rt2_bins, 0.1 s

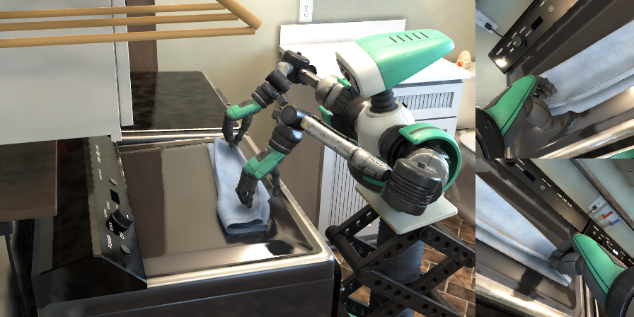R 457 -189 1001, 19 1 -98, 98 1 19, 0, tips 15 43 125, 20 55 127, 2 49 125, -13 47 121, -27 48 109. L 473 134 996, -13 0 -99, -99 0 13, 60, tips 15 -9 124, 21 -84 125, 4 -84 125, -12 -85 122, -27 -87 109. Base. Camera 892 1421 1734, -24 -87 -43, -96 26 1

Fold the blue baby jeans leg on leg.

0 128 128 128 128 128 128 255 128 128 128 128 128 128 128 128 128 128 128 128 128 128 128 128 128 128 128 128 128 95 128 128 128 128 128 128 128 128 128 128 128 128 128 128 128 128 128 128
